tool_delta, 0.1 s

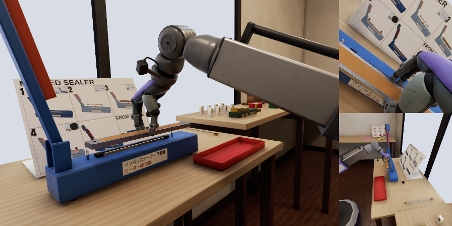R -66 114 548, 0 100 0, -68 0 73, 31, tips 15 23 122, 24 69 123, 7 69 123, -8 29 64, -17 31 57. Base. Camera 236, 0 13 99, 100 4 0

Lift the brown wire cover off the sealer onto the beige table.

R508449515500500506485t501518495i499492499m500490497r500500499l500500501
